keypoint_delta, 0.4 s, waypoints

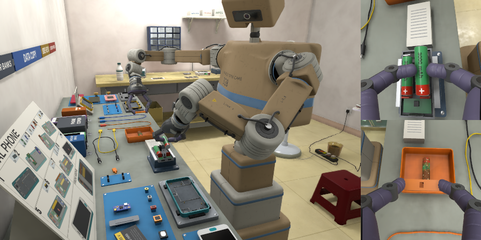R -188 349 1159, 20 74 -64, -95 0 -30, 40, tips 0 -28 145, 0 29 146. L -54 377 870, -35 72 59, 93 19 33, 11, tips 0 15 130, 0 -13 131. Base. Camera 460, 0 32 95, 100 0 0

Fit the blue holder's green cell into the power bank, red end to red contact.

R500500500486500496515500505t500539481i500443462 L499509500489498497510503504t500489494i500517490 B500500500
